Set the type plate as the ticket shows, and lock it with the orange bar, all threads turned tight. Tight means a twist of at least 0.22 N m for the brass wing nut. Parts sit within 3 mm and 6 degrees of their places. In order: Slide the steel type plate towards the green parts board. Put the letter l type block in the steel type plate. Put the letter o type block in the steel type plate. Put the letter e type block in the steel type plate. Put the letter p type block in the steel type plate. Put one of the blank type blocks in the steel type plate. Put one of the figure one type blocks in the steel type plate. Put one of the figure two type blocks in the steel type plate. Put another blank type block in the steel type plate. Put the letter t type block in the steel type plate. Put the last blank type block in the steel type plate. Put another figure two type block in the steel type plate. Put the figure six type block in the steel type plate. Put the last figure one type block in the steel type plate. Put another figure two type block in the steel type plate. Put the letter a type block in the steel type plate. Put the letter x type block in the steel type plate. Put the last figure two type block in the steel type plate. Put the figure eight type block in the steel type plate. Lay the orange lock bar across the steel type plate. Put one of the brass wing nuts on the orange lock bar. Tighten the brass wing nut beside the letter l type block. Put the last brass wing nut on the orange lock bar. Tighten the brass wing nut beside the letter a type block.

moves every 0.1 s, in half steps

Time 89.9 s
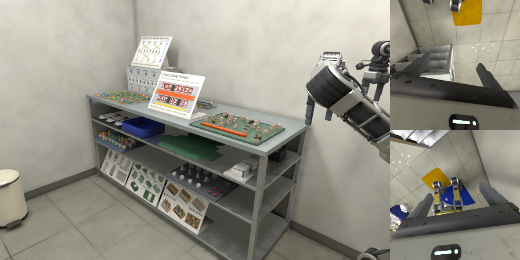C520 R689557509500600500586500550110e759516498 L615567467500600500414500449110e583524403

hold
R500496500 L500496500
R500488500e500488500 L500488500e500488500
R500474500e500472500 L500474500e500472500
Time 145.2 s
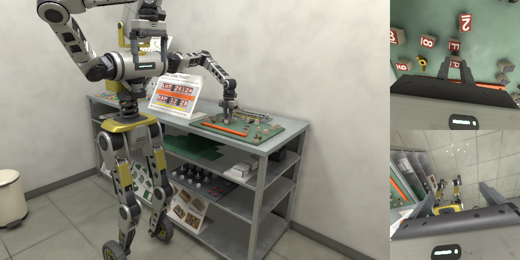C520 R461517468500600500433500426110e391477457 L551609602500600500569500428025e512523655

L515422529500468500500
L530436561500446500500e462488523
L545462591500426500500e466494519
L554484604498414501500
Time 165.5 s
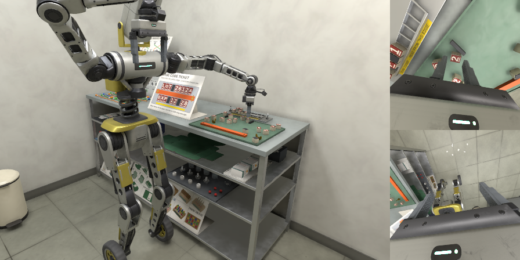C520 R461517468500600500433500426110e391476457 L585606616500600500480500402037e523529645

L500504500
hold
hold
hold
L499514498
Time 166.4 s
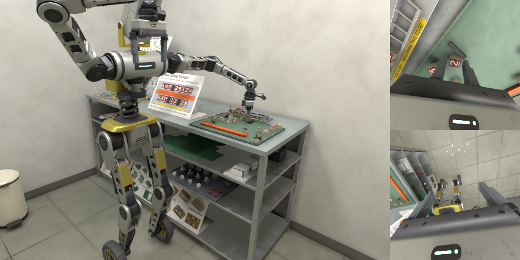C520 R461517468500600500433500426110e391476457 L585613616500600500479500402037e524531644

L501508502500500500478
hold
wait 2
L500498500
L500484500
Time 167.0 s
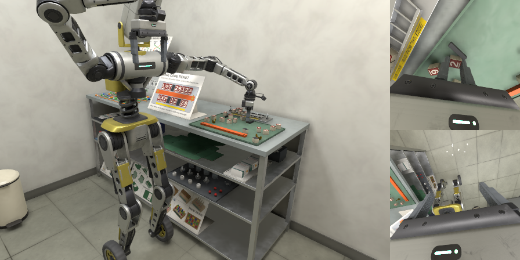C520 R461517468500600500433500426110e391476457 L585613616500600500479500402025e524531644

L500462500
L501438507500506500500
L507426520500512500500
L515436551500524500500
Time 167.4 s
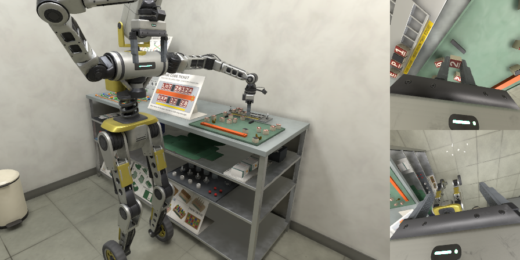C520 R461517468500600500433500426110e391476457 L585604617500600500476500403025e522528647

L525456580500536500500
L529480597498542501500
L530500601500542500500
L526518587502536499500
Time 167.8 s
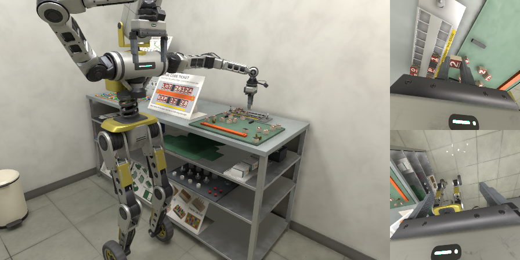C520 R461517468500600500433500426110e391476457 L591596637500600499449499414025e521528647

L520530568502528499500
L513538542502518499500
L506536522500510500500
L504526507
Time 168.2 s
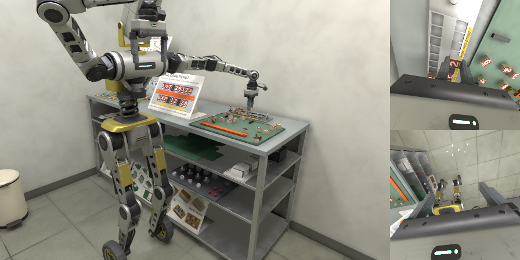C520 R461517468500600500433500426110e391476457 L594603647500600499437499423025e524531644

L501516502
hold
L500502500502500499500
hold
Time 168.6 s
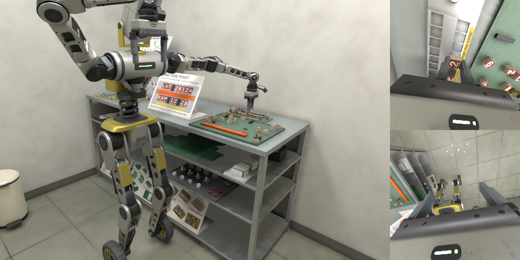C520 R461517468500600500433500426110e391476457 L594605647500600499436499423025e525532643

hold
hold
L498508501
L498516501
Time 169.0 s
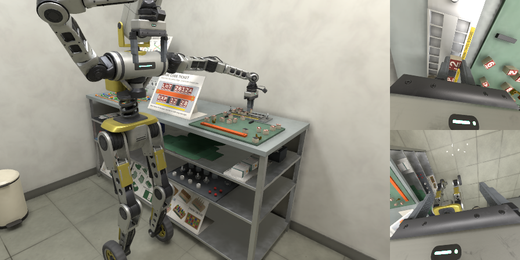C520 R461517468500600500433500426110e391476457 L594606647500600500436500423025e524532643

L500520500
L500518500
L500518500
L500518500
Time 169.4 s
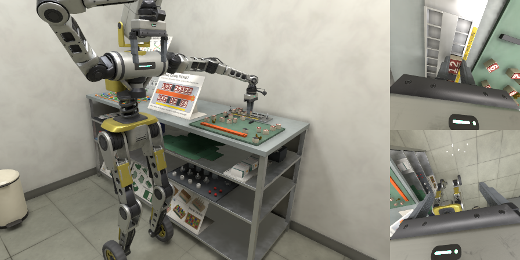C520 R461517468500600500433500426110e391476457 L594610647500600500436500423025e525533642

L500516500
L500510500
L500506500
hold
hold
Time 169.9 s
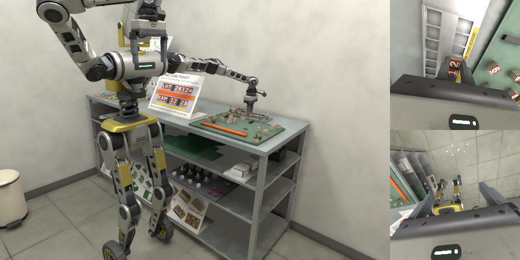C520 R461517468500600500433500426110e391476457 L594612647500600500436500423025e526534641

hold
L500502500500500500510
L500502500500500500509
hold
hold
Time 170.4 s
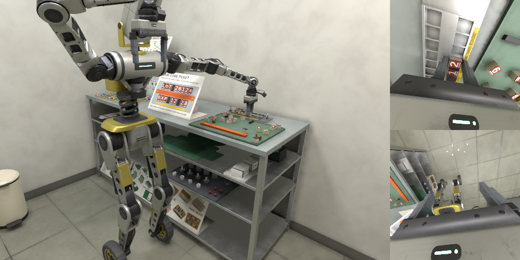C520 R461517468500600500433500426110e391476457 L594613647500600500436500423034e526535641

L499488498
L499470498
L497450487500494500503
L491438463500482500500
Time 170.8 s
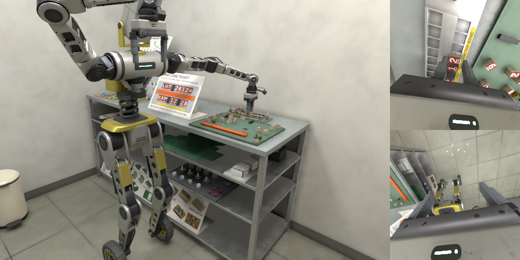C520 R461517468500600500433500426110e391476457 L594607646500600500438500422037e524532644

L483444432500470500500
L474464406498458501500
L469484389498450501500
L468496382498446501500
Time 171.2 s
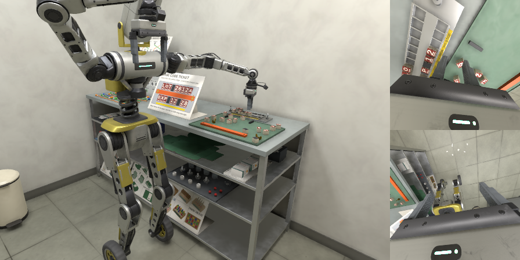C520 R461517468500600500433500426110e391476457 L589598628500600500462500407037e521527647

L467500380500442500500
L465500382500440500500
L465500382498440501500
L468500382498440501500
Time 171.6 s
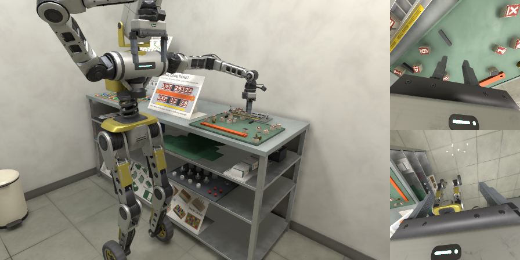C520 R461517468500600500433500426110e391476457 L581598602500600500504500400037e524530644

L468502382500442503500e535520458
L468502382498446501500
L470508390500454500500
L472520407500462500500
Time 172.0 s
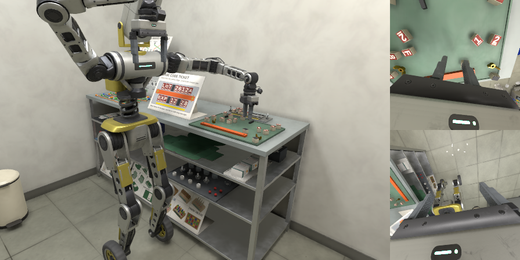C520 R461517468500600500433500426110e391476457 L574599578500600500542500409037e531534634

L480528432500474500500
L488532460498484501500
L495530483
L498522494500498500500
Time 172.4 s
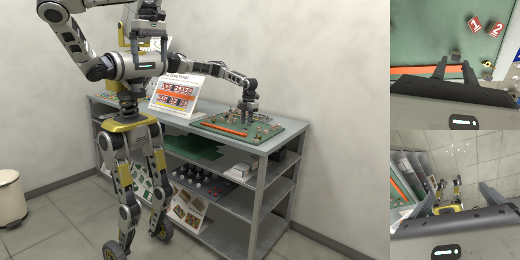C520 R461517468500600500433500426110e391476457 L571605567499600500554500416037e534539628

L500512500
L500504500
hold
hold
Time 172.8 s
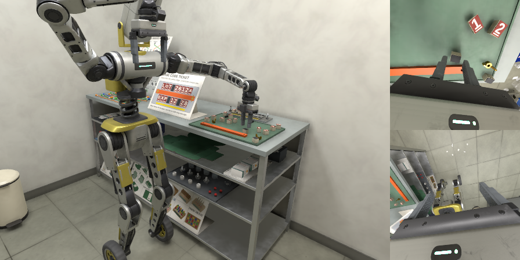C520 R461517468500600500433500426110e391476457 L571607567500600500554500416037e534539628

L500514500
L502526499
L502530499
L500526500
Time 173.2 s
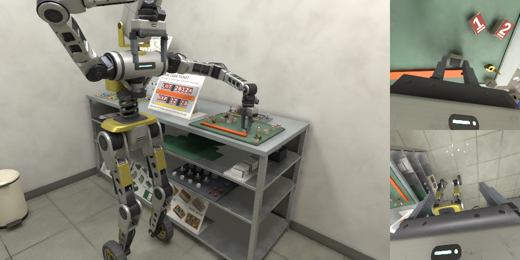C520 R461517468500600500433500426110e391476457 L571612567499600500554500416037e534540627

L500518500
L500508500500500500478
hold
hold
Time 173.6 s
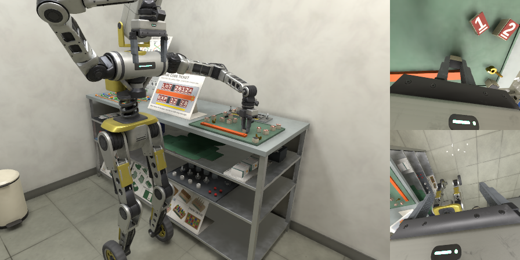C520 R461517468500600500433500426110e391476457 L571613567499600500554500416025e534541626

hold
L500496500
L501478502
L503456503499502498500
L506434513499508498500
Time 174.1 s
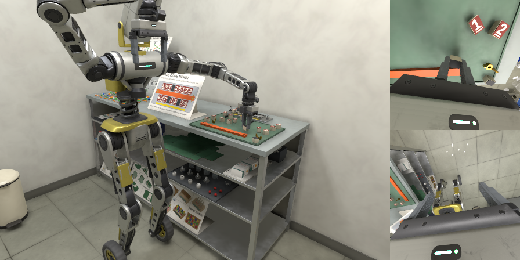C520 R461517468500600500433500426110e391476457 L572607568500600500553500415025e534540628

L511424530500518500500
L523436565501532502500
L535462597501544502500
L541482613500552500500
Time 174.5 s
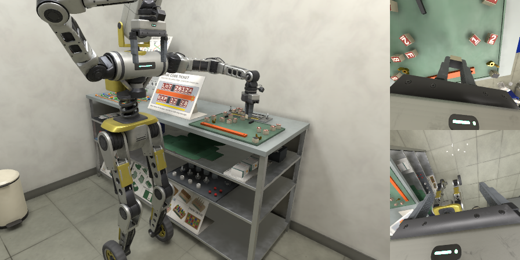C520 R461517468500600500433500426110e391476457 L577595583500600500529500404025e530534635

L542496618500556500500
L542500618500558500500
L542500618500560500500
L540500619500562500500
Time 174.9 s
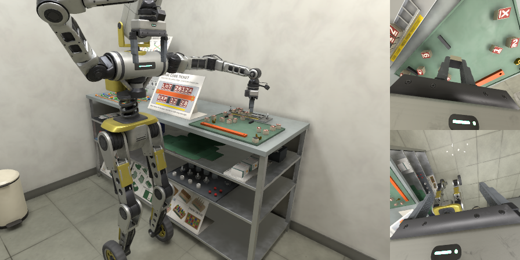C520 R461517468500600500433500426110e391476457 L586595609499600500486499401025e525530643

L540500619502560499500
L542502618500558497500
L542506615502554499500
L535516600502544499500
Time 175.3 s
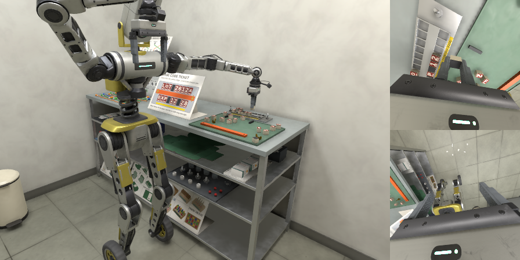C520 R461517468500600500433500426110e391476457 L595596634500600500448500414025e524530644

L529528578500534500500
L519534552500524500500
L510536526502514499500
L504528510
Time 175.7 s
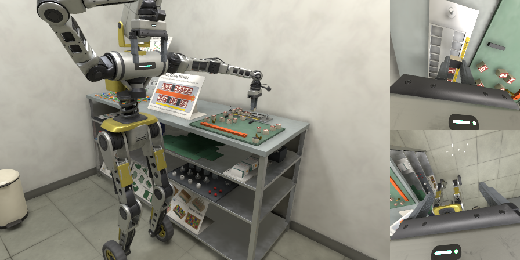C520 R461517468500600500433500426110e391476457 L599602643500600499437499423025e528534639

L501518502
L502508499
L502504499
hold
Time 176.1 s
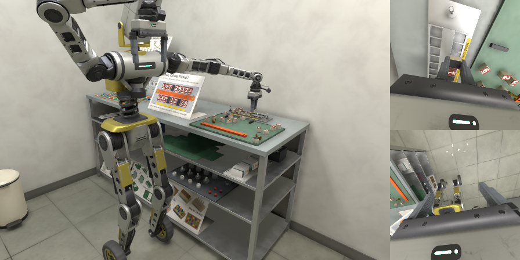C520 R461517468500600500433500426110e391476457 L599605643500600500436500423025e528535638

hold
hold
L499510498
L497518500
L498522501
